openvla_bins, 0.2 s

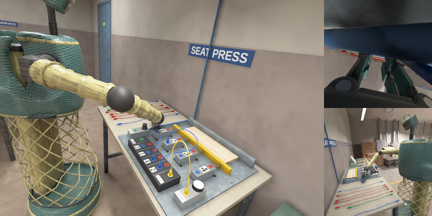R -55 106 1353, -13 15 98, -99 -9 -12, 28. Base. Camera 649, 12 -92 -38

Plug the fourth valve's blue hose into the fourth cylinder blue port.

128 128 128 128 128 128 64 128 128 128
